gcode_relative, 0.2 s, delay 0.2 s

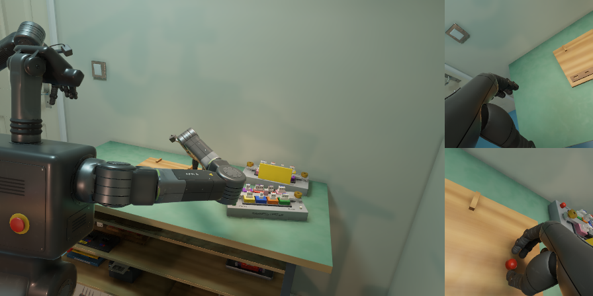R 592 -336 39, 0 0 -100, 88 -48 0, 27, tips 15 25 124, 23 67 125, 6 68 125, -10 41 66, -21 40 59. L 386 124 361, 0 0 -100, -100 0 0, 96, tips 15 12 123, 21 -106 124, 4 -106 125, -13 -107 122, -28 -104 102. Base. Camera -558 -544 598, 93 10 -34, 14 -99 9

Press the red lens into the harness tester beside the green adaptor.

T1 G91 G1 X0.5 Y-0.5 Z-2.2 A0.0 B0.0 C0.0 S18.8
T1 M100 (thumb) 0.0 0.2 0.0
T1 M100 (index) 1.0 1.7 0.0
T1 M100 (middle) 0.0 0.8 0.0
